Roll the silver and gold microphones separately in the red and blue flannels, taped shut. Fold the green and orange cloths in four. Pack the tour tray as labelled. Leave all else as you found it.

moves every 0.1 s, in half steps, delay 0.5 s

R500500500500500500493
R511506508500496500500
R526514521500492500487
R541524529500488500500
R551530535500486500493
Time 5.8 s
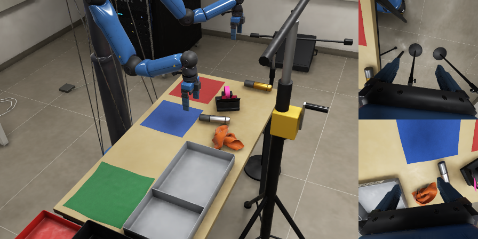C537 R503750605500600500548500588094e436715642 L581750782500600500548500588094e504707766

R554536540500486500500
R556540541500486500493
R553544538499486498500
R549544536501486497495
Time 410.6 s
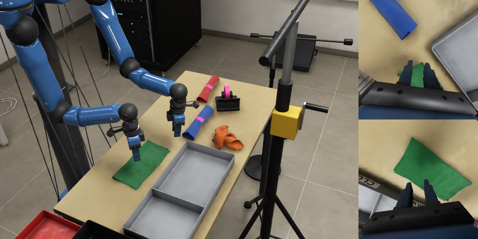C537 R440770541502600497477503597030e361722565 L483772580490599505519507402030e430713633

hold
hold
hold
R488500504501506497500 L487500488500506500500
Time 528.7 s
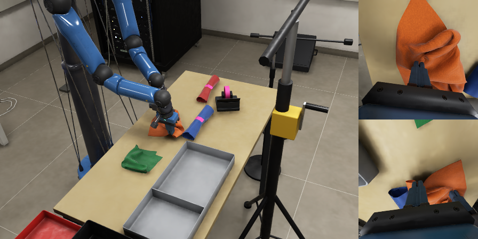C537 R477783597510598518413500549003e402714624 L464792631502599490587493452002e431718709

R503492487500500500509
R501490488
R503490487
R503490487
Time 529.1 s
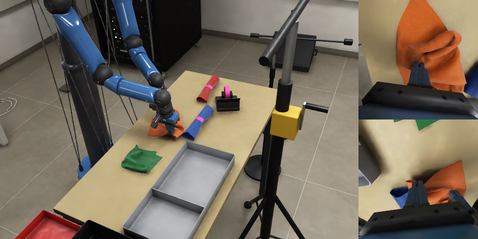C537 R477782595510598518413500549003e403714623 L464792631502599490587493452002e431718709

R503490487
R503492487500500500509
R502494490
R501494493
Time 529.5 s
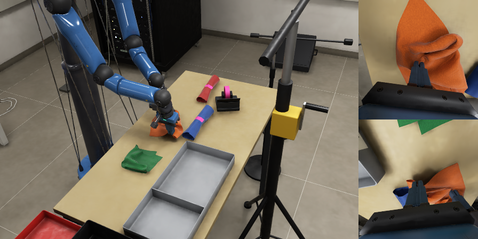C537 R478780593510598519413500548003e403713622 L464792631502599490587493452002e431718709

R501496497500500500497
hold
R500502500
hold
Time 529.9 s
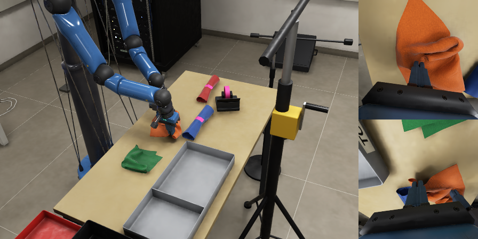C537 R478779591510598519413500548003e404712621 L464792631502599490587493452002e431718709

hold
hold
R500498500 L502504504
R500496500498500501500 L503498505500500500500
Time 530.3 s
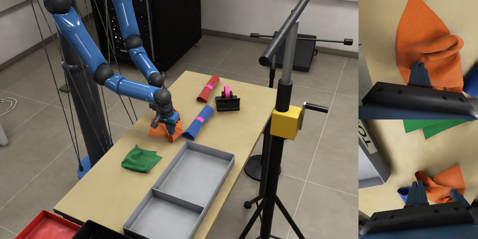C537 R478778590510598518413500548002e404712620 L464792631502599490587493452002e431718709

R500496500497500499500 L504490504499500498500
R499494503497500499500 L507484505
R497492504 L507478505501500497500
R498490501497500499500 L507474505
R498488501495500498500 L513472507499500498500
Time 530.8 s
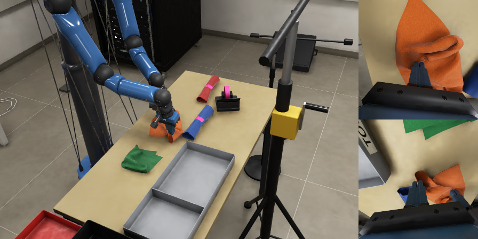C537 R478778590510598518413500548002e404712620 L464792631502599490587493452002e431718709

R496486502495500498500 L519470511498500496500
R496482504495500498500 L523468515
R496478504495500498500 L530464519500500496500
R496474504492500497500 L535460521500500496500
